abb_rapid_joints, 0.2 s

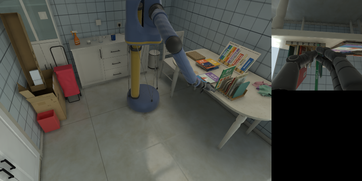R joints 56 82 -111 94 24 11 -16, 683 -623 820, 79 39 -48, -44 90 0, 0, tips 0 -8 176, 15 6 178, -15 6 178. Torso joints 817. Base. Camera -89 -1807 1754, -2 77 -64, 100 3 1
MoveAbsJ [55.8,82.2,-111.2,94.1,23.8,11.0,-15.6], vmax, fine, tool0;
g_MoveTo 0.0;
Set_thumb [0.0,-7.6,175.6];
Set_index [15.2,5.7,177.6];
Set_middle [-15.2,5.8,177.6];
Set_torso [817.4];
Set_base [0.0,0.0,0.0];

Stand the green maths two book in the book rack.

MoveAbsJ [55.0,80.7,-111.1,92.9,24.6,10.7,-15.3], vmax, fine, tool0;
g_MoveTo 0.5;
Set_thumb [0.0,-7.6,175.7];
Set_index [15.2,5.8,177.7];
Set_middle [-15.2,5.9,177.7];
Set_base [0.1,0.0,0.0];
